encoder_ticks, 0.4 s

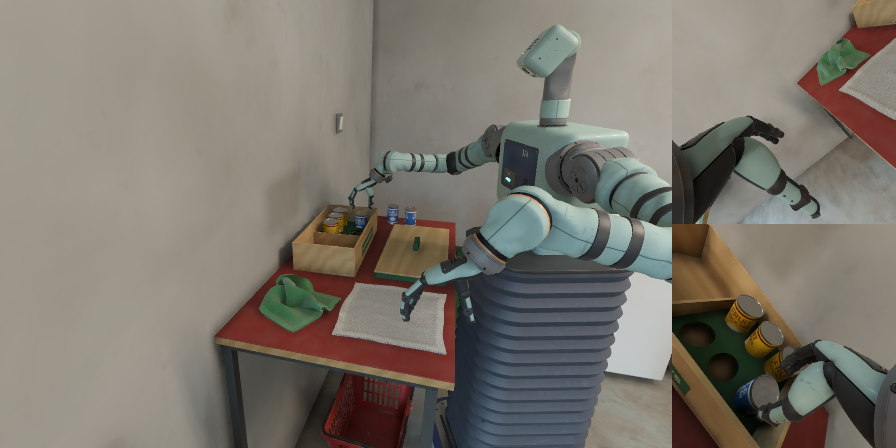R joints 9 66 -6 108 70 -76 53, 459 -432 115, 1 0 -100, 99 -12 1, 53, tips 13 6 105, 17 72 105, 3 72 106. L joints -7 79 19 109 103 -76 23, 406 471 212, 0 0 -100, -98 20 0, 81, tips 13 10 103, 18 -89 104, 3 -90 105. Torso joints 318. Base. Camera 577 1002 564, -1 -94 -34, -100 1 0
2152,2798,1983,3274,2844,1183,2646,53,13,6,105,17,72,105,3,72,106,1968,2947,2261,3284,3218,1183,2311,81,13,10,103,18,-89,104,3,-90,105,318,0,0,2048

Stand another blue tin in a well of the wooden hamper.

1939,2880,2193,3323,2988,1236,2503,69,13,-2,105,17,80,105,3,80,106,1967,2947,2261,3285,3217,1183,2311,81,13,10,103,18,-89,104,3,-90,105,318,0,0,2048
